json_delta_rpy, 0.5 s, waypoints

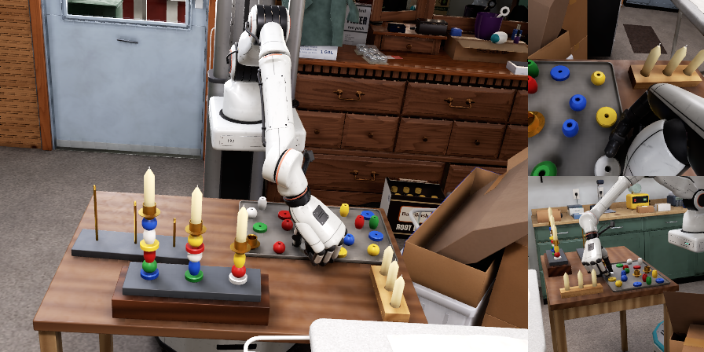R 660 139 12, -39 0 -92, 56 79 -24, 28, tips 17 12 178, 28 61 166, 9 61 105, -14 57 94, -30 56 84. Camera 1935 -219 874, -88 14 -45, 12 99 8

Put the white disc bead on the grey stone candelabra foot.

{"arm": {"position": {"x": 3.4, "y": -24.5, "z": 33.1}, "grip": 0.09, "thumb": {"thumb_x": 2.0, "thumb_y": 9.8, "thumb_z": -0.1}, "index": {"index_x": 0.0, "index_y": -4.8, "index_z": -2.9}, "middle": {"middle_x": -0.2, "middle_y": 0.4, "middle_z": 0.0}, "ring": {"ring_x": -0.4, "ring_y": -0.4, "ring_z": -0.4}, "little": {"little_x": 0.4, "little_y": 0.0, "little_z": 0.0}}}
